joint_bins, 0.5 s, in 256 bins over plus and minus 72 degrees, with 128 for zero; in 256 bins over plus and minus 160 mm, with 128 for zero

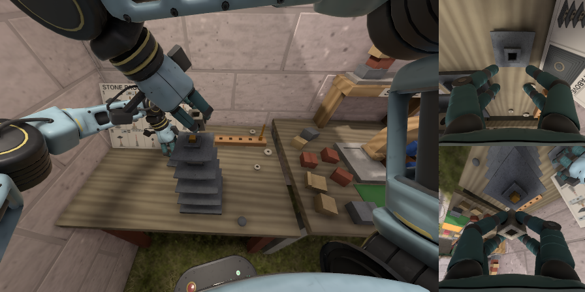R joints 146 3 -108 88 127 -104 43, 390 -29 1064, 23 -41 -88, 88 47 0, 10, tips 19 -13 130, 19 13 130, -19 14 130, -19 -15 129. L joints 100 13 -121 58 -50 68 14, 570 56 782, -9 -25 -97, 95 -33 0, 42, tips 18 29 131, 19 -29 131, -19 -29 131, -19 29 131. Torso joints 553. Base. Camera 131 -19 1252, 66 -16 -73, -23 -97 0

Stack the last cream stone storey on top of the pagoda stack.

126 126 128 129 127 130 131 0 128 128 128 128 128 128 128 128 128 128 128 128 128 128 128 128 128 128 128 96 128 128 128 128 128 128 128 128 128 128 128 128 128 128 128 128
